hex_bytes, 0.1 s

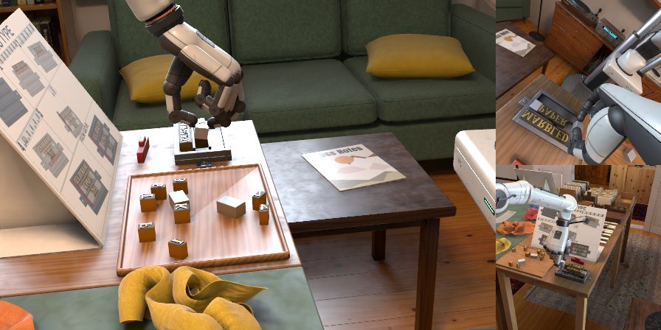R -103 419 1116, -19 98 -2, 98 19 9, 6, tips 25 47 154, 25 85 157, 9 64 89, -15 61 79, -31 60 73. Camera 474, -2 40 91, 100 5 0

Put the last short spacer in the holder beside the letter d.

8087FB8008028097FBFFF800800800800800800800800800800800800800800800
